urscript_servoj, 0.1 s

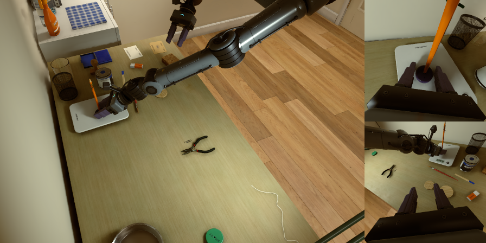R joints 80 55 -111 141 -18 -53 -81, 398 -75 959, 63 44 -64, 58 -82 0, 44. L joints 63 3 -103 32 -4 -8 -89, 769 15 789, 75 -34 -57, -42 -91 -1, 49. Torso joints 494. Base. Camera 774 869 1611, -26 -61 -75, -92 40 0
servoj([1.3969, 0.9616, -1.9343, 2.4659, -0.3155, -0.9231, -1.4091]) # right
rq_move(137) # right
servoj([1.0970, 0.0458, -1.7954, 0.5599, -0.0751, -0.1326, -1.5549]) # left
rq_move(123) # left
set_torso([0.494])
set_base([0.000, 0.000, 0.0000])

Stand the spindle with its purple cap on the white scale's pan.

servoj([1.3977, 0.9616, -1.9339, 2.4658, -0.3167, -0.9227, -1.4081]) # right
servoj([1.0969, 0.0443, -1.7947, 0.5560, -0.0765, -0.1296, -1.5542]) # left
rq_move(88) # left
set_base([0.000, 0.000, 0.0001])
